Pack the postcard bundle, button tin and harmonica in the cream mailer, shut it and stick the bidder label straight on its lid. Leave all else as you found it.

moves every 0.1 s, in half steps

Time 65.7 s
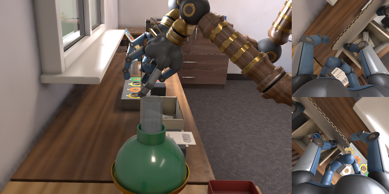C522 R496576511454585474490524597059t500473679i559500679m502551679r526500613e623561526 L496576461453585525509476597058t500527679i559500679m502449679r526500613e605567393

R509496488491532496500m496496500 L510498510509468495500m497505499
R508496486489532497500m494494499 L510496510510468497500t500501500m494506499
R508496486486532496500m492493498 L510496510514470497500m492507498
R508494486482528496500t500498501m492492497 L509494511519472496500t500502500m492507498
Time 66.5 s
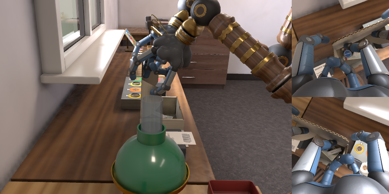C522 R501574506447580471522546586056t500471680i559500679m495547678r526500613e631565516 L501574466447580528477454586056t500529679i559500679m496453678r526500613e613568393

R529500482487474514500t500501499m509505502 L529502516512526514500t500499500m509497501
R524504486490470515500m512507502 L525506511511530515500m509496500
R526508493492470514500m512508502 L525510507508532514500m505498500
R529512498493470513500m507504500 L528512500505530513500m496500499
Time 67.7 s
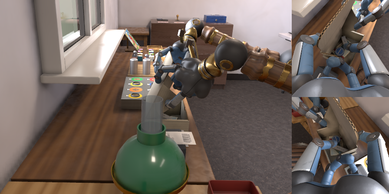C522 R521586504460560431449548572047t500472679i560500679m491539676r526500613e641567508 L521586468459560569550452572051t500527679i562500679m495457679r526500613e646563384

R514524513510472513500m512517504 L514524488490528515500i494500499m512487501
R508518514516474512500i498500500m512517504 L508518486486528512500i492500498m512491498
R507514512517474506500i497500500m512516502 L508514486482526508500i490501497m508493497
R510512513519476501500i496500500m502502500 L510514485480524502500
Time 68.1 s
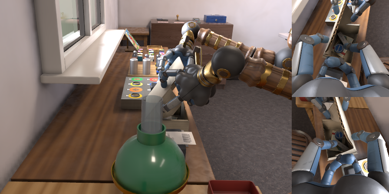C522 R524590506467563429433537564063t500472679i560500679m503555680r526500613e638567513 L524590465467563570566463565063t500527679i561500679m506445680r526500613e644564382

R511512512522476499500i498500500m496494499 L509514488478524498500
R509512509522476499500i501500500m494491498 L508514489478526498500i502498502m491507501
R505512504519474501500 L504514491481528499500i503497503
R501512506516470505500i502500500m498497499 L501514493483530503500i503496503
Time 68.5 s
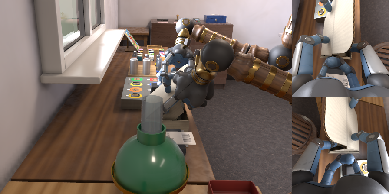C522 R526594509482574436420527554060t500472679i559500679m501552679r526500613e633565518 L526594463481574564580474554060t500527679i561499679m502448679r526500613e635566383

R497512506513470507500i501500500m499498500e479490540 L498512492485530506500i501498502
R495512507514470508500 L495512491486530508500i499500500
R496512509516470507500 L494512490485528506500i496503498
R497512506517472506500i497500500 L496512489482528505500i496505498
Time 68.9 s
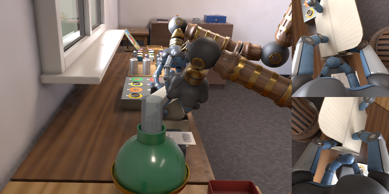C522 R525597511492580441408517535059t500471680i562500679m500550679r526500613e629563526 L525597460491580559592483537058t500527679i562498680m500450679r526500613e626567384

R499512507518474508500t500502499i495499499 L501514490481526506500i496506498
R504512507518478508500t500505497i493499499 L505514493481522506500i494506497
R506508503512488505500t500508496i491499499 L506508494489514504500i492504497
Rt500509496i491499499 Lt500498500i491502498
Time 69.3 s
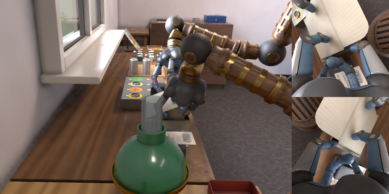C522 R525600513496586449403509522057t500473678i560500679m500550679r526500613e627562527 L525600459496586550597491523059t500528679i559503677m500450679r526500613e621568385

Rt500507497i492498499 Lt500497499i493498500
Rt500502500i495498500 Lt500496499i495494502
Lt500496498i498492503
L503498498i501491503
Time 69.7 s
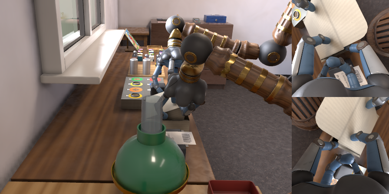C522 R525600513496586450403509522052t500478677i556500679m500550679r526500613e627562527 L526600459496586550597491523057t500527679i556499679m500450679r526500613e621568385

L516486496503500505500t500497498i505494502
R502500499 L533476493505500509500t500502500i505506498
L546478492503496505500t500503501i503507498
L553484496503494501500i501505498
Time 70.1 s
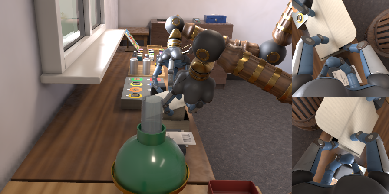C522 R525600513497586450403509522052t500478677i556499679m500550679r526500613e627562527 L532596457492585552597494524057t500527678i560499679m500450679r526500613e629567383

L555488496502492499500
L555492496499490498500
L548504500498482497500
L540516503494476494500
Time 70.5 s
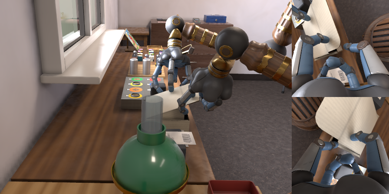C522 R525600513496586450403509522052t500478677i556499679m500550679r526500613e627562527 L543595457488585551594493533057t500527679i560500678m500450679r526500613e642564379

L531528501493480495500i499500500
R500496500t500491503i506501500 L525538500491488496500i497502501
R495480503t500487504 L519540501492492498500i495503501
R487462505t500485504 L513540499492492498500i493504501
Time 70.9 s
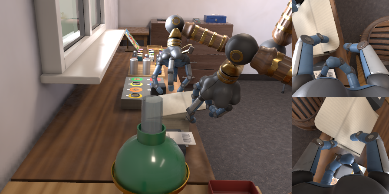C522 R525599514496586450403509522060t500470680i558499679m500550679r526500613e627562528 L548603457485589544589493545058t500527679i561500679m500450679r526500613e648562377

R477452504497500499500t500494502i502501500 L512540500492494498500i493504500
R466448501494500497500t500505499 L509536500495494498500i494502499
R459446496489500497500t500509498 L506528499i497499498
R455446493489500497500t500507498 L503514498500498500500i500496498
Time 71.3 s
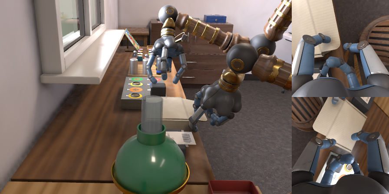C522 R519589514498585447403511521063t500467681i560500679m500550679r526500613e618557536 L550610458485590540587493549058t500527679i557503679m500450679r526500613e650562376

R455446493489502497500e449464544 L499484498504502503500i502494498
R455446493487502498500t500502499e457460554 L494454497506506503500i502493499
R463454495490502499500e465462552 L486436499509504504500i503494500
R475468496493500499500e475470541 L480434497511502503500i502499502
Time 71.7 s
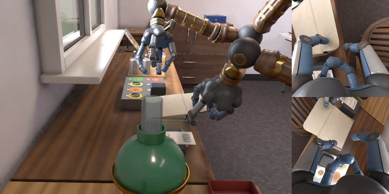C522 R508577513500580440403515521058t500472679i560500679m500550679r526500613e608549547 L549604457483588544588493547058t500527679i560496677m500450679r526500613e650561376

R487482498e488482523 L474436499513500502500i500503502
L470440501514498504500i499505501
L472440500514498504500
L478438498514500504500i499502500
